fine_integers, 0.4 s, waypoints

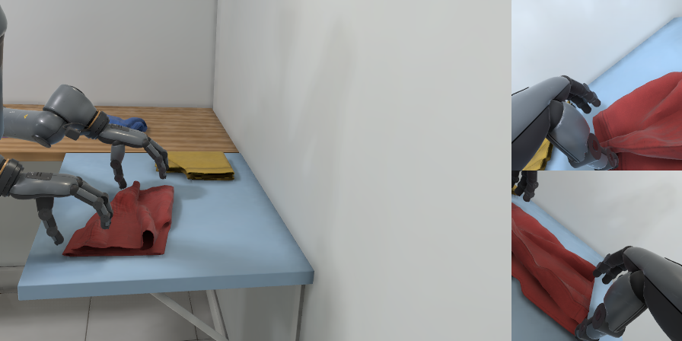R 457 -27 52, 42 0 -91, 91 0 42, 74, tips 17 1 124, 28 92 125, 6 92 125, -17 92 121. L 569 216 57, 28 -1 -96, -96 0 -28, 74, tips 17 -2 124, 28 -92 125, 6 -92 125, -17 -92 121. Base. Camera 542 -950 478, 23 92 -32, 97 -22 7
45736,-2694,5235,19855,19792,4292,7439,1661,92,12397,2767,9177,12487,560,9183,12485,-1664,9213,12114,56940,21615,5654,-20730,20723,-3058,7360,1689,-163,12367,2766,-9158,12484,560,-9186,12459,-1664,-9212,12115,0,0,0

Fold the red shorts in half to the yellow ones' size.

45745,-2721,5462,20360,20283,3609,7740,1672,-37,12399,2757,9372,12486,560,9379,12485,-1658,9399,12113,56899,21617,5775,-21087,21088,-2405,7777,1686,20,12366,2762,-9370,12483,560,-9368,12459,-1658,-9399,12114,2,0,-2
